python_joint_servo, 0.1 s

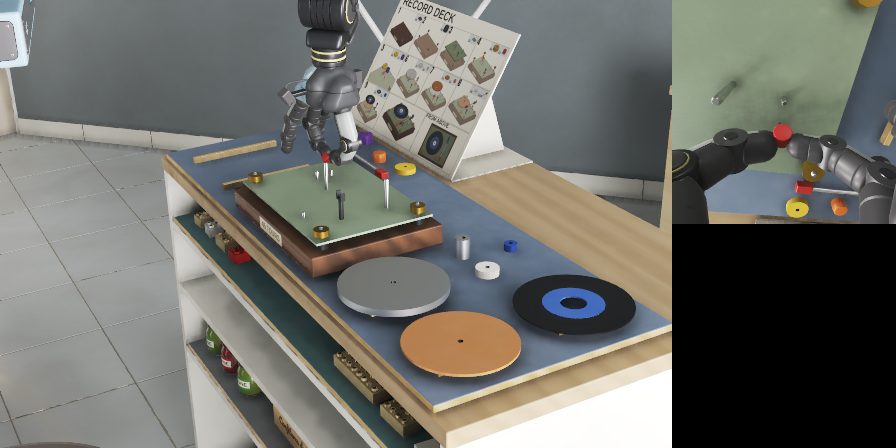R joints 25 62 36 110 -66 32 -54, 647 57 102, -2 5 -100, -36 93 5, 7, tips 0 -18 158, 30 97 175, 0 13 160, -30 97 176. Torso joints 755. Base. Camera 290 -1661 795, 19 89 -42, 97 -22 -4
arm.servo_j([0.431, 1.089, 0.627, 1.926, -1.154, 0.555, -0.942])
arm.gripper.move(0.007)
arm.move_thumb(0.000, -0.018, 0.158)
arm.move_index(0.030, 0.097, 0.175)
arm.move_middle(0.000, 0.013, 0.160)
arm.move_ring(-0.030, 0.097, 0.176)
torso.move(0.755)
base.move(0.000, 0.000, 0.000)

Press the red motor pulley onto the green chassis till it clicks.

arm.servo_j([0.435, 1.082, 0.632, 1.931, -1.147, 0.559, -0.947])
arm.gripper.move(0.000)
arm.move_thumb(0.000, -0.015, 0.156)
arm.move_middle(0.000, 0.007, 0.158)
arm.move_ring(-0.030, 0.096, 0.176)
